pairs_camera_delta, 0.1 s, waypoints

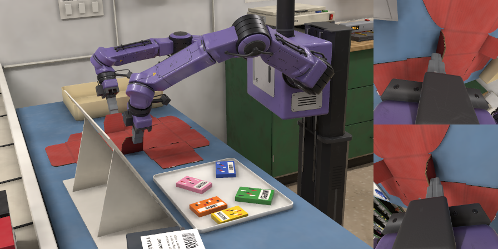R -261 -35 1736, 21 97 -8, -33 15 93, 0. L -154 45 1500, -13 71 69, -38 -68 63, 0. Base. Camera 1481, -5 -94 -34

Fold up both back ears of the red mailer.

R: position x=+20 y=+27 z=-37 rotation rx=+2.3 ry=-0.4 rz=+0.8 | L: position x=-19 y=-1 z=+48 rotation rx=-2.2 ry=+0.4 rz=-1.1 | base forward=+0 left=+0 turn_left=+0.1
